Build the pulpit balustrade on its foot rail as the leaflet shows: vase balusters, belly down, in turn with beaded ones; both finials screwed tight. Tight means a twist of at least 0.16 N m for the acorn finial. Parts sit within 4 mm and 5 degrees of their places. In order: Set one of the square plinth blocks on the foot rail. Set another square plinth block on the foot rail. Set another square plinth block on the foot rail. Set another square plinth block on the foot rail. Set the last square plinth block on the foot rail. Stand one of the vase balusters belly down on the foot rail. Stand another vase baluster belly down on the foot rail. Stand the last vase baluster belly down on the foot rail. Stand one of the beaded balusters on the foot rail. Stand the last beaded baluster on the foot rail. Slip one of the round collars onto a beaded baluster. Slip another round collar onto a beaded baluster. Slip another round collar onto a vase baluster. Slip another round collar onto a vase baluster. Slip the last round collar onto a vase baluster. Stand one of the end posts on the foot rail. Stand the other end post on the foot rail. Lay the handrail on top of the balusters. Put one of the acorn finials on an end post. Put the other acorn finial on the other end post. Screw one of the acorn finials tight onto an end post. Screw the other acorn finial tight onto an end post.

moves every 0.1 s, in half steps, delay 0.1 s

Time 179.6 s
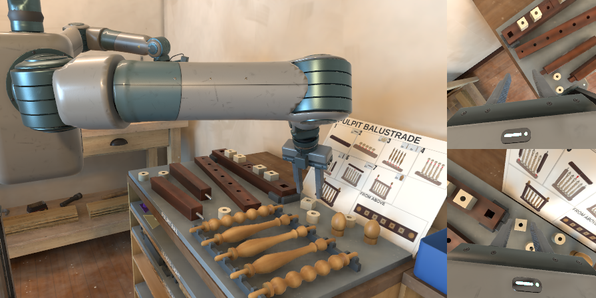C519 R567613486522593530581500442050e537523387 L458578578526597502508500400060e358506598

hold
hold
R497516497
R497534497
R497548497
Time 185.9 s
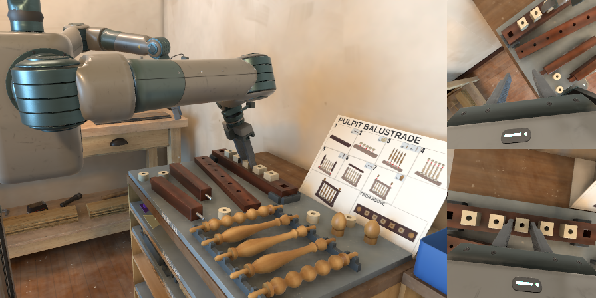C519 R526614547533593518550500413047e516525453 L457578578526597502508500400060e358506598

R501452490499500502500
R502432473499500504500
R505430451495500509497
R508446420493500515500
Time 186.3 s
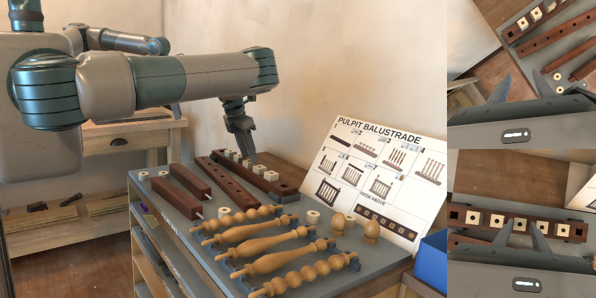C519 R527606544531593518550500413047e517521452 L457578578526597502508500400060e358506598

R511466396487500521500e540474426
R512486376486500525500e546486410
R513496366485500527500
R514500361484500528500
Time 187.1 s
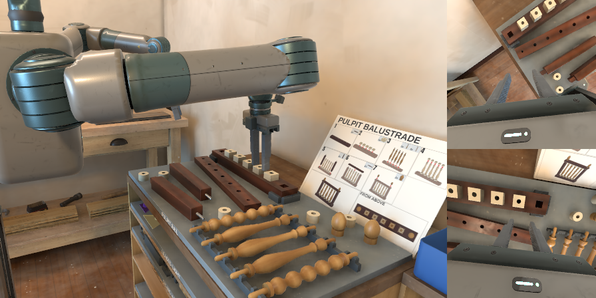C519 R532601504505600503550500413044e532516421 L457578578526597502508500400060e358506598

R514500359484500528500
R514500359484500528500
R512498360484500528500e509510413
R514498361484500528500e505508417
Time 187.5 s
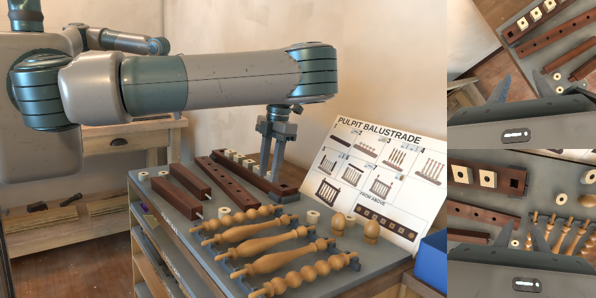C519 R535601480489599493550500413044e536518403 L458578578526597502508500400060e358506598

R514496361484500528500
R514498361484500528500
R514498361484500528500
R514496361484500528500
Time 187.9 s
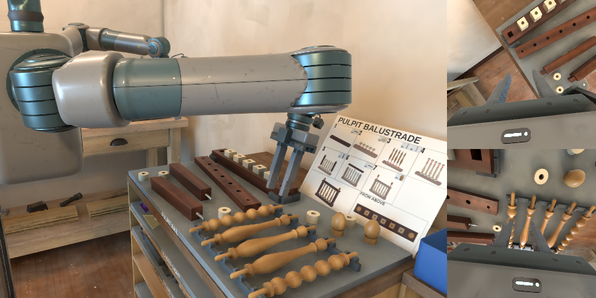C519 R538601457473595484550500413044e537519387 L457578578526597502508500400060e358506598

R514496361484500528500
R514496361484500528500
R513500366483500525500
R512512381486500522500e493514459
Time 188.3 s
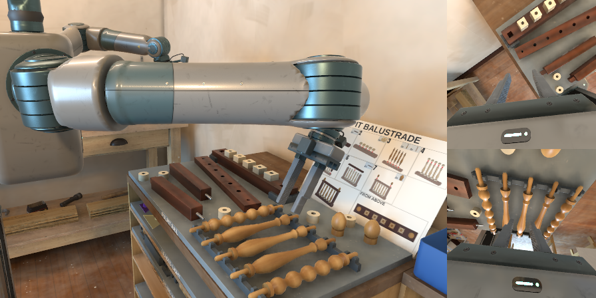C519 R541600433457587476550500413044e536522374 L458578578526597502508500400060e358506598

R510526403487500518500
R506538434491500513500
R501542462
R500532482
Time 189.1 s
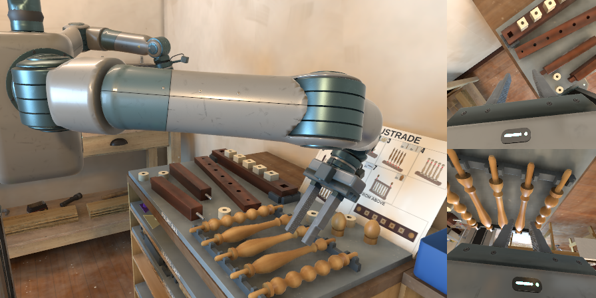C519 R543608416448580470550500413044e534528367 L458578578526597502508500400060e358506598

R501534498
R501550498
R501556498
R498554499
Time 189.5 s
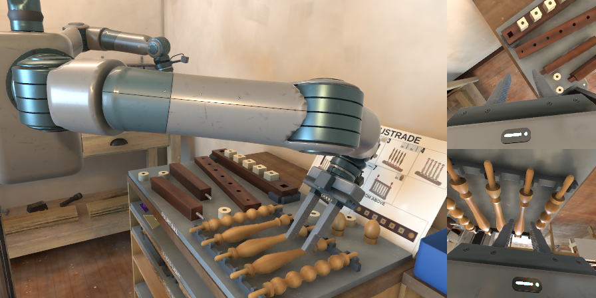C519 R543614416448580470550500413044e535530368 L458578578526597502508500400060e358506598

R498546499500498500500
R498530499
hold
hold
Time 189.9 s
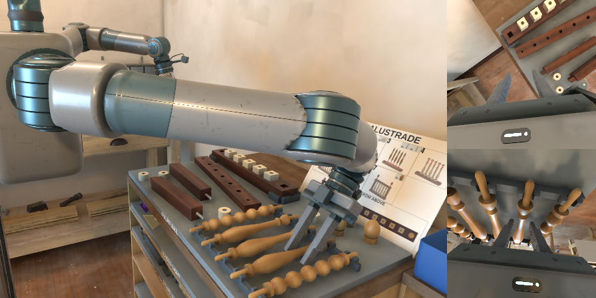C519 R543622416448580469550500414044e535535371 L458578578526597502508500400060e358506598

R498498499500500500464
hold
hold
hold
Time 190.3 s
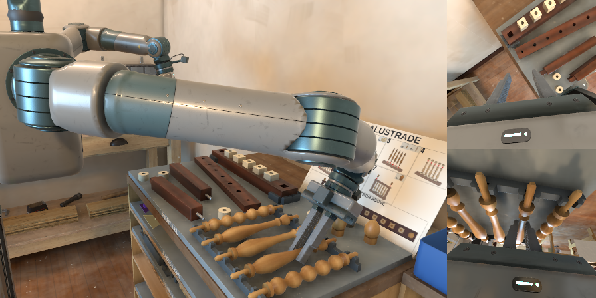C519 R543622416448580469550500414018e535535371 L458578578526597502508500400060e358506598

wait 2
R498472499
R497444500501500498500
R498408511504500493500
R499390528508500488500
R499390557513500479500e498430496
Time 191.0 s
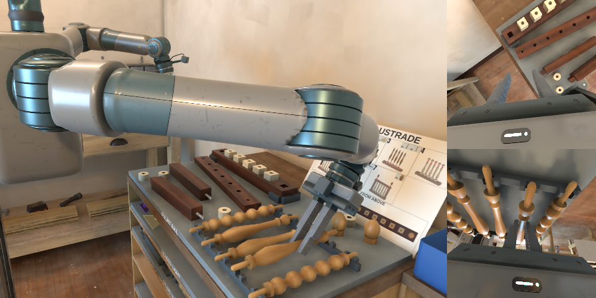C519 R543614417449581470550500414018e535531368 L458578578526597502508500400060e358506598

R500402579516502472500e499434504
R500416598520500464500
R502424605523500461500
R502428608524500460500
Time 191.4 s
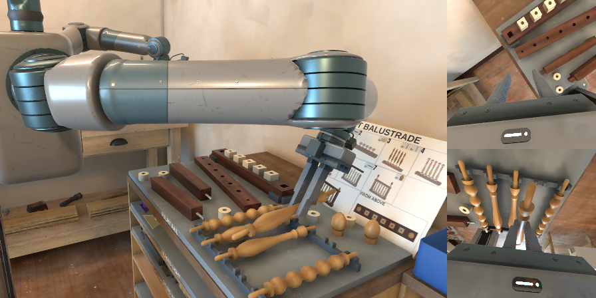C519 R544597429463590478550499413018e534519367 L458578578526597502508500400060e358506598

R502430608524500460500
R501432609524500460500
R501434609524500460500
R502436608524500460500
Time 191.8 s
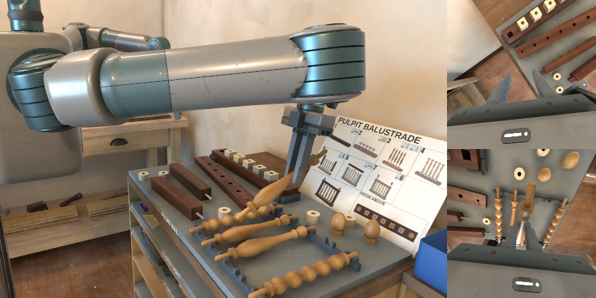C519 R544585448486599491550499414018e534511371 L458578578526597502508500400060e358506598

R502440608525500458500e498456543
R502444608525500458500
R502446608525500458500
R502448608524500460500
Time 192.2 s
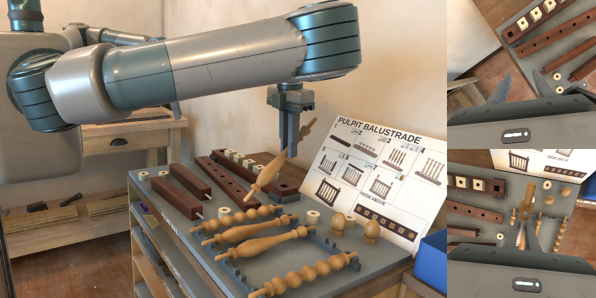C519 R545575467511599505550499413018e533503378 L458578578526597502508500400060e358506598

R501452606524500460500
R501456606524500460500
R501458606524498457500e494478574
R502458605524500457500e493482579
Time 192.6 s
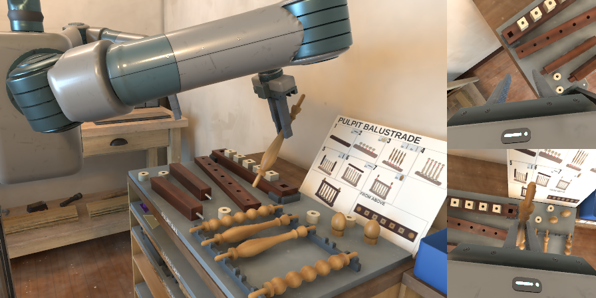C519 R545567486534592519549500413018e533498389 L458578578526597502508500400060e358506598

R499460605524500457500e492486583
R499462605525500458500e491496587
R500468601524498460500e489502586
R501490585520498464500
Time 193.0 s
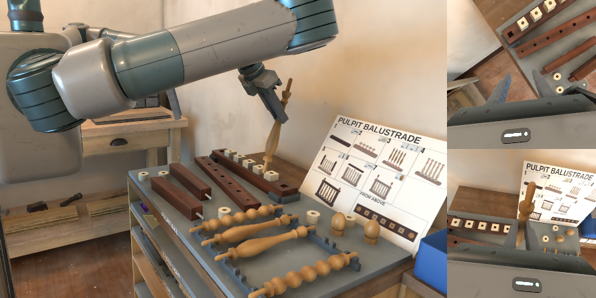C519 R545560505556577531549499413018e531495403 L457578578526597502508500400060e358506598

R501512567516500472500
R499532541511500481500
R499542520
R498532506
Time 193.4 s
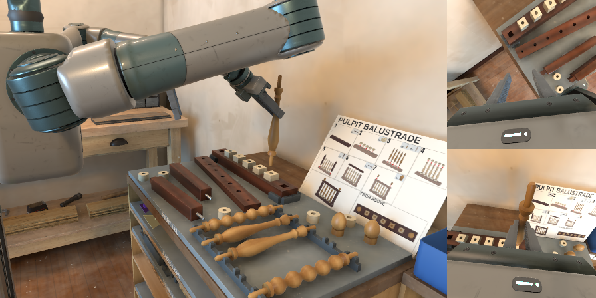C519 R545561518568562538549500413018e530499415 L457578578526597502508500400060e358506598

hold
hold
hold
hold
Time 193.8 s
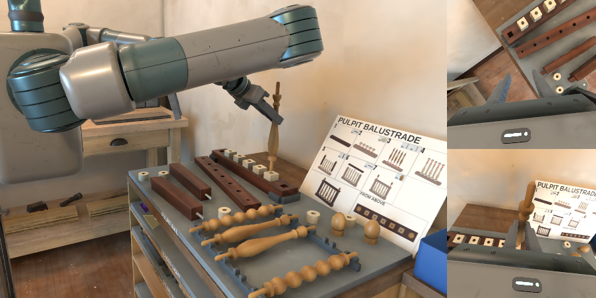C519 R545565519569561539550500413018e530502417 L458578578526597502508500400060e358506598

R500498497
hold
R501498496501500498500
hold
hold
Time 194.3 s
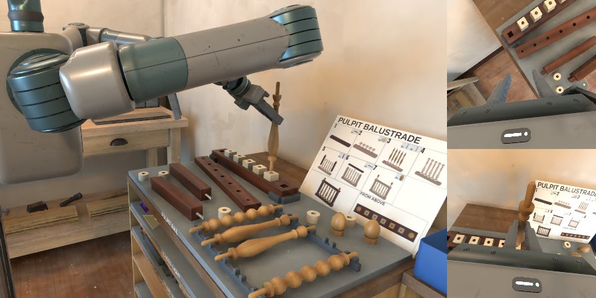C519 R545565519569560539550500413018e530502417 L458578578526597502508500400060e358506598

hold
R500502497
R500506497499500502500
R500516497
R498528496e501514508
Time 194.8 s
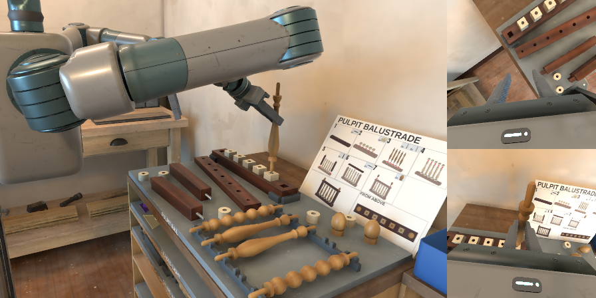C519 R545566519569561539550500413018e530503417 L457578578526597502508500400060e358506598

R498538496
R498544496
R498542496
R500536497
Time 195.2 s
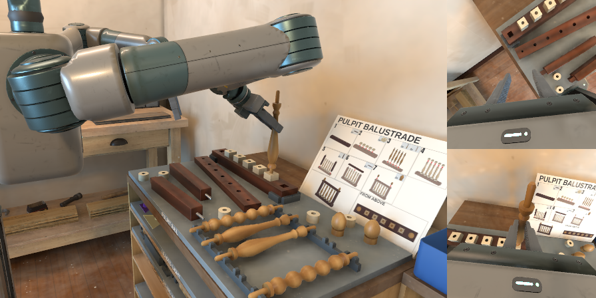C519 R545573519569561539550499413018e531506418 L457578578526597502508500400060e358506598

R500524497
hold
hold
hold
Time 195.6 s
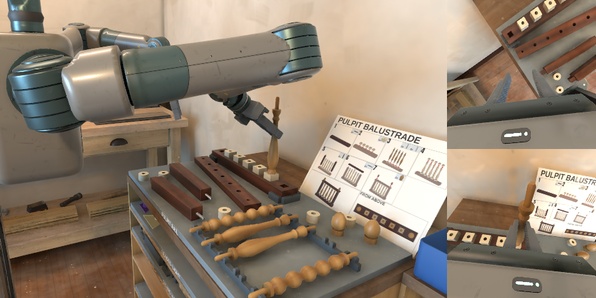C519 R545577519569561539550500413018e531510418 L457578578526597502508500400060e358506598

R498500496500500500518
hold
hold
hold
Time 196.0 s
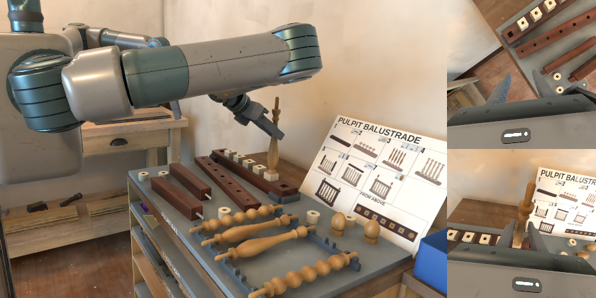C519 R545577519569561539550499413036e531510418 L458578578526597502508500400060e358506598

R487492491
R467484480e497486500
R445476463499500502500e497476495
R428472443496500507500e497470485
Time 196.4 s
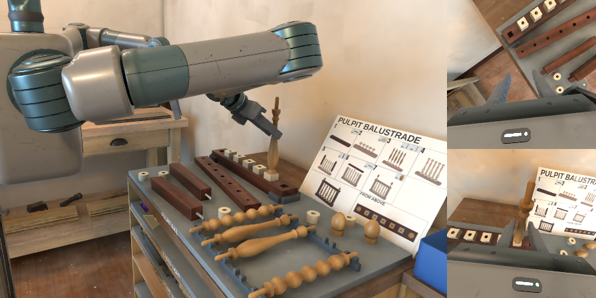C519 R542576517569561539550500413036e531509418 L458578578526597502508500400060e358506598

R429482420490500518500e503470460
R444502399481500531500e509474431
R470524382474502546509e514484401
R492544369466502558500e515496381
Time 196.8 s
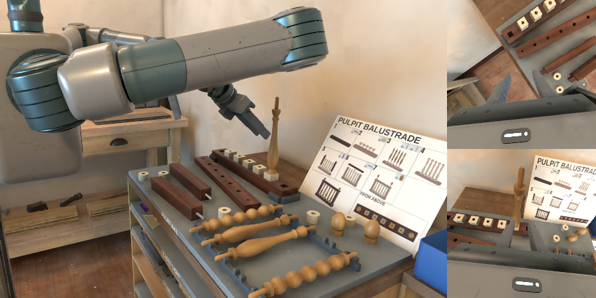C519 R531574504562571535550499413039e532504412 L457578578526597502508500400060e358506598

R504554364465502565500e511508380
R508554362463500568500
R507552361464500569500
R505550359463500571500
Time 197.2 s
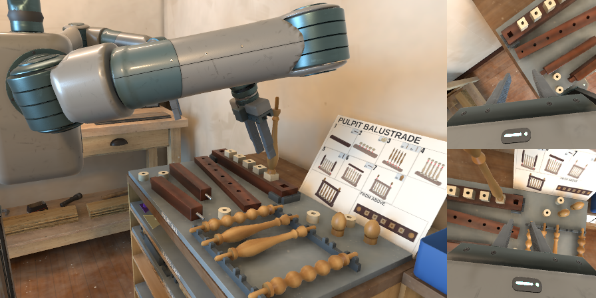C519 R533583481531594516550498413045e534504392 L458578578526597502508500400060e358506598

R505548359463502571500
R504546361461500570500
R505544362463500568500
R505542362463500568500
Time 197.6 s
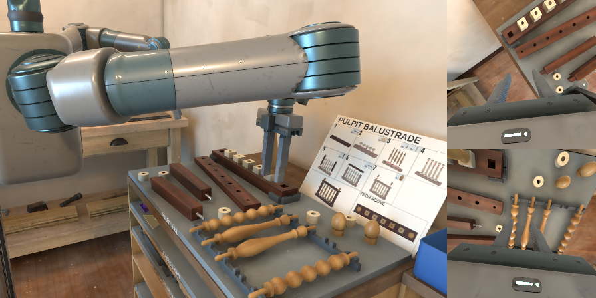C519 R534592457490599494550499414045e535511378 L458578578526597502508500400060e358506598

R506546368464502564500
R505554380467500556500
R506560407475500544500e506558518
R504560440484500528500e505544522
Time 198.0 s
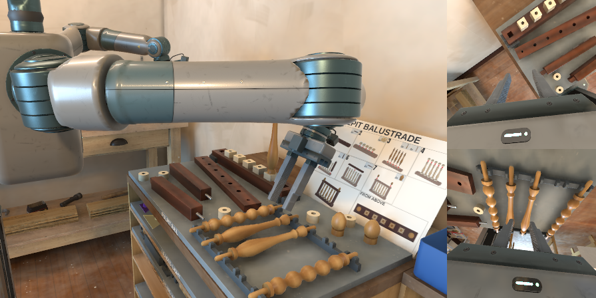C519 R536601435455586475550500413045e536521375 L458578578526597502508500400060e358506598

R501546469491500513500e506530521
R498526487e503518515
hold
hold
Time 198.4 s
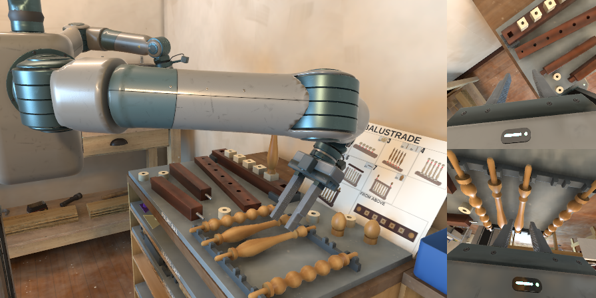C519 R536608430447579470550501413045e536527377 L458578578526597502508500400060e358506598

hold
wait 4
R497498500
hold
hold
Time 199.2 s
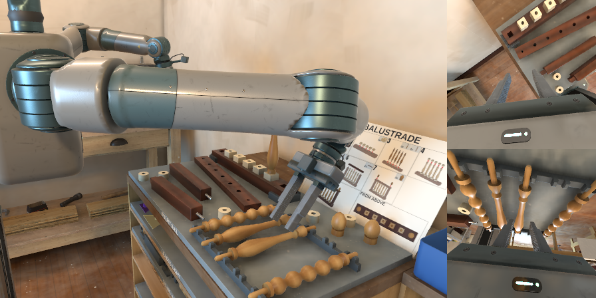C519 R536608430448580470550500413045e536528377 L458578578526597502508500400060e358506598

hold
R493516499
R489534501
R489550501
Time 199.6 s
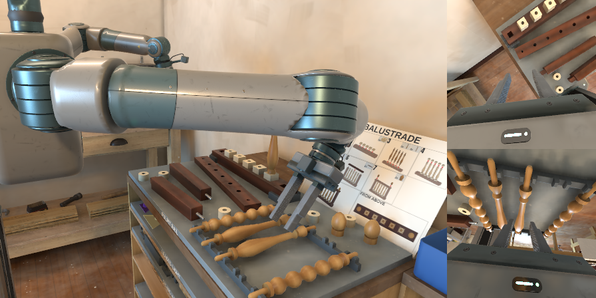C519 R536609430448580470550500413045e536528377 L458578578526597502508500400060e358506598

R492556501
R496554499
R497548500
R498530499
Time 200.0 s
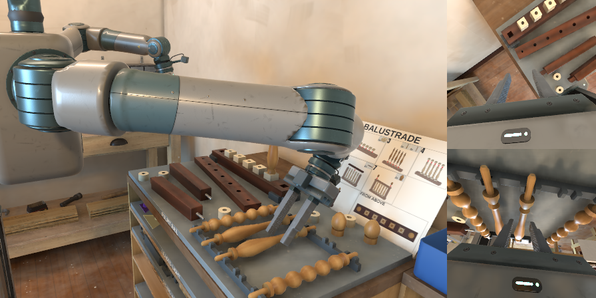C519 R534619431448580470550500413045e536533379 L458578578526597502508500400060e358506598

hold
R498502499
R498500499500500500462
hold
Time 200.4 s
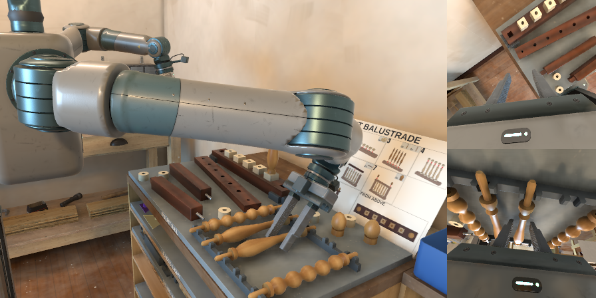C519 R534622431448580470550500413045e536535379 L458578578526597502508500400060e358506598

R498498499
hold
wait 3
R498472499
R497442503501500498500
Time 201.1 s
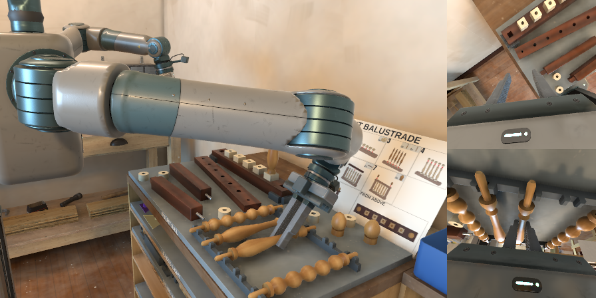C519 R534622430448580470550500413019e536535380 L458578578526597502508500400060e358506598

R495410515504500493500
R490396531506500487500
R483402557511500478500
R478418581516500472500e500436513
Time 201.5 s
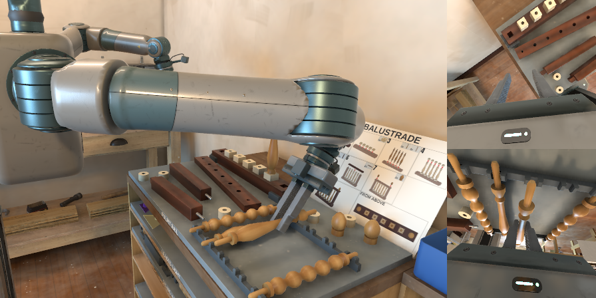C519 R534610433451582471550500413019e536528377 L458578578526597502508500400060e358506598

R473436598520500464500
R471444607523500461500
R471450610524500460500
R471450610524500460500
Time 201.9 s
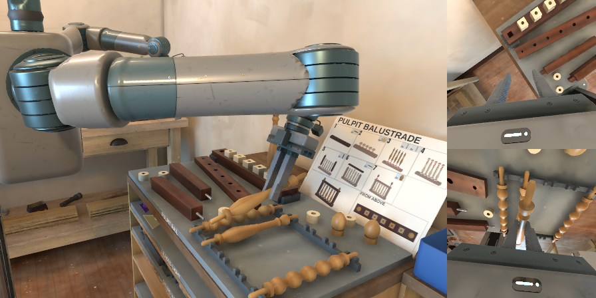C519 R530597449469593481550499413019e536517379 L458578578526597502508500400060e358506598

R476450611525500458500
R479448614525500458500
R482448616525500458500e491448572
R486446620524500460500e489448577
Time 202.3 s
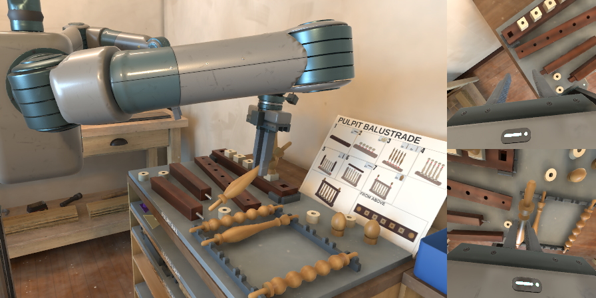C519 R525589468493600495550499413019e535509388 L458578578526597502508500400060e358506598

R491446621524500460500e484448586
R496446624525498458500
R501444625525498458500
R504442627525498458500
